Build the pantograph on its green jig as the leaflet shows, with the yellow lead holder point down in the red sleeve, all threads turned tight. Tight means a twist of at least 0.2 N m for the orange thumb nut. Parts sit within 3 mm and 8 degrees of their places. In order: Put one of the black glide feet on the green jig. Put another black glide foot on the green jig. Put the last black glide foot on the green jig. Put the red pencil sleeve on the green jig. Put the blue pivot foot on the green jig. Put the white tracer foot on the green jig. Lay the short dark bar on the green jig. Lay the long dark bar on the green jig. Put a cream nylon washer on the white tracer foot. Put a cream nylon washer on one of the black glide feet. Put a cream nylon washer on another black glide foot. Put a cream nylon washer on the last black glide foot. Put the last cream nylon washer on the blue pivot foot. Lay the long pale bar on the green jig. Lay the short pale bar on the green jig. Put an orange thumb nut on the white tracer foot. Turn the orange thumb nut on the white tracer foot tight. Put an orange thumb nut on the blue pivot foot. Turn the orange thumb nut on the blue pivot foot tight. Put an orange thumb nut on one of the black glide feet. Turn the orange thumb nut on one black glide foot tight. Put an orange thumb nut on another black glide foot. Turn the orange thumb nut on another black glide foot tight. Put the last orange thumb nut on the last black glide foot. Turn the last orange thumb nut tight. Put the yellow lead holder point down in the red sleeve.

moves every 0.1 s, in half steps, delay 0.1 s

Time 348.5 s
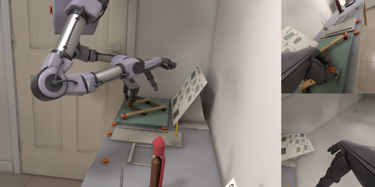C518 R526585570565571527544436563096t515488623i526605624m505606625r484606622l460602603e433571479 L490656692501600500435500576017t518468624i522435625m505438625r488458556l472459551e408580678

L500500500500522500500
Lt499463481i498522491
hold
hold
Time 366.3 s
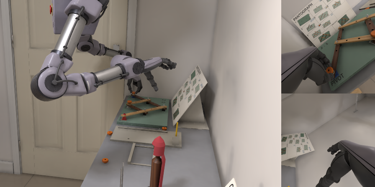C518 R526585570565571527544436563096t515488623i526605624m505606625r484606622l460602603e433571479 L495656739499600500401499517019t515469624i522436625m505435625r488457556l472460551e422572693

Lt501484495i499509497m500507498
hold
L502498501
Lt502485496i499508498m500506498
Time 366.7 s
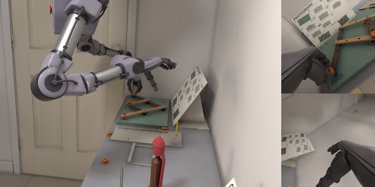C518 R526585570565571527544436563096t515488623i526605624m505606625r484606622l460602603e433571479 L495656739499600500401499517019t515469624i522436625m505435625r488457556l472460551e422572693

L502500501t502486496
Lm500505498
L502500501t501488496i499507498
Lt501489497i500506498m500504498
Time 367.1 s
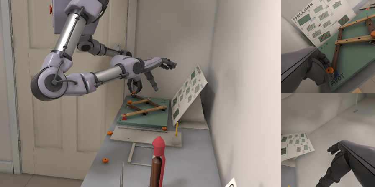C518 R526585570565571527544436563096t515488623i526605624m505606625r484606622l460602603e433571479 L495656739499600500401499517019t515469624i522436625m505435625r488457556l472460551e423572693

L500500500501500498500t500495499i500503499m500502499
L500500500501498498500t500500501i500499500m500500501
L500502500501474498500t500501500m500499500
L501502498500442500500i500499500
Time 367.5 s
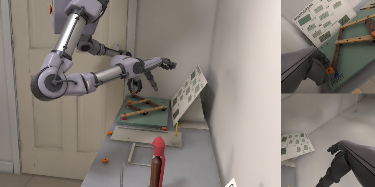C518 R526585570565571527544436563096t515488623i526605624m505606625r484606622l460602603e433571479 L495656739500600500401500514021t515471625i522435625m505434625r488457556l472460551e422572693

L498502495500424500500t500500499i500499500m500499499
L500502496501420498500t500501500i500498500m500498500
L503500499503420499500t500502500i500497500m500497500
L503500499503416499500m500498500
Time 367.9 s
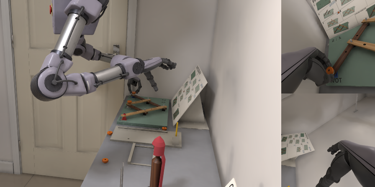C518 R526585570565571527544436563096t515488623i526605624m505606625r484606622l460602603e433571479 L495656739500600499408500462024t515472624i522433625m505433625r488457556l472460551e414577685

L503500497503412499500i500499500m500499500
L502502496502408501500m500501500
L503502499502402501500t500501500r500501502l500501502
L504500502502394501500r500502506l500501504
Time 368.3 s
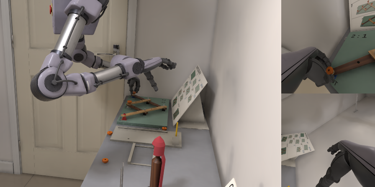C518 R526585570565571527544436563096t515488623i526605624m505606625r484606622l460602603e433571479 L495656739500600499450499413027t515473624i522431625m505432625r488457556l472460551e417584674

L502500501502392501500r500502508l501502505
L502498501502390501500r500502506l500501505
L502500501501388503500r500501505l500501504
L504500502501390503500l500500503
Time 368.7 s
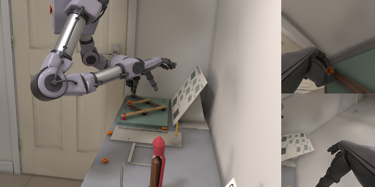C518 R526585570565571527544436563096t515488623i526605624m505606625r484606622l460602603e433571479 L496656739502600500525499403027t514474624i522431625m505432625r489460563l473462557e434586668

L503498499501398503500
L500498500499404502500l500500501
L500498500499430502500
L500496500498468504500
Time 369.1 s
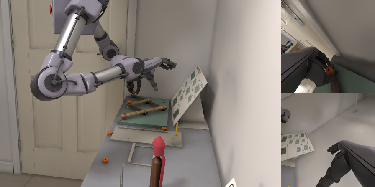C518 R526585570565571527544436563096t515488623i526605624m505606625r484606622l460602603e433571479 L496656739502600501583499444027t514474624i522431625m505432625r489460566l473462559e459578672

hold
hold
hold
hold
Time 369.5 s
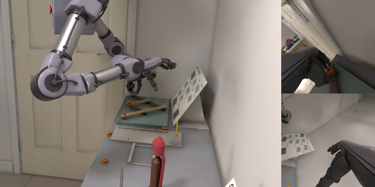C518 R526585570565571527544436563096t515488623i526605624m505606625r484606622l460602603e433571479 L496656739500600500587500450028t514474624i522431625m505432625r489460566l473462559e466573674

hold
L498500499
L498500499
hold
hold
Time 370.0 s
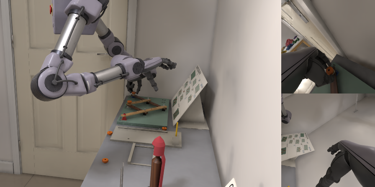C518 R526585570565571527544436563096t515488623i526605624m505606625r484606622l460602603e433571479 L496656739500600500587500450027t514474624i522431625m505432625r489460566l473462559e465573673

hold
Lt501496500i500504500m500503500
Li500505500m500504500
L500500500500502500500t500499500i500501500m500499500
L500500500500508500500t501490497i500504498m500504498r500500499l500500499
L500502500500542500500t502477492i499510497m500509496r500500497l500500497
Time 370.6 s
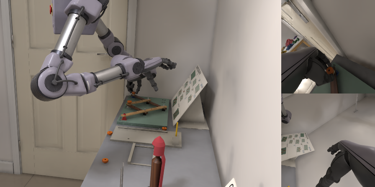C518 R526585570565571527544436563096t515488623i526605624m505606625r484606622l460602603e433571479 L496656739500600500586500449023t515472624i522434626m505434625r489460566l473462559e465574673

L500502500500578500500t502477492i499511497m500511496
L495502496500598500500t502480493i499511497m500509497r500500497
L497500497501604498500t502478492i499514496m500511496r500500497l500500498
L500500500501608498500t502476490i499515495m500512495l500500498
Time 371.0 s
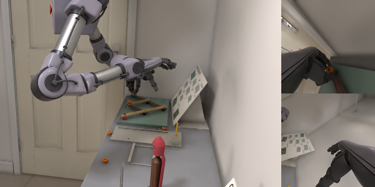C518 R526585570565571527544436563096t515488623i526605624m505606625r484606622l460602603e434571479 L496656739500600500554500416018t515468623i522434625m505435624r489460563l473462557e448583669

L498500499501612498500t503473489i499516495m500513495r500500497l500500498
L498500499501610498500t503474490r500499497l500499498
L498500499501610498500t502476491i499515496m500512496l500499498
L499500502499604497500t502478492i499513496m500510496r500499498l500499498
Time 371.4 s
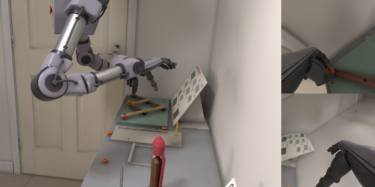C518 R526585570565571527544436563096t515488623i526605624m505606625r484606622l460602603e434571479 L495656739499600500478500403018t515468623i522435625m505436624r489460559l473462554e425586670

L499500502498598499500t502481494i499510497m500509497r500499498l500499498
L497500501500592500500t502484495i499509497m500507497
L500500500499586497500t501486496i499507498m500506498r500499499
L499502502498582499500t501488496m500505498r500498499l500499499
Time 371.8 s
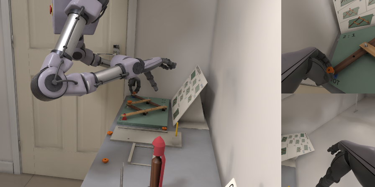C518 R526585570565571527544436563096t515488623i526605624m505606625r484606622l460602603e434571479 L495656739499600501419500441018t515469624i522435625m505436625r488459557l472461552e414581679

L499502502498582499500
L500500500498584499500t501487496
L500500500498576499500t501484496i499508498m500506498
L500500500498546499500t501481494i499510497m500507497
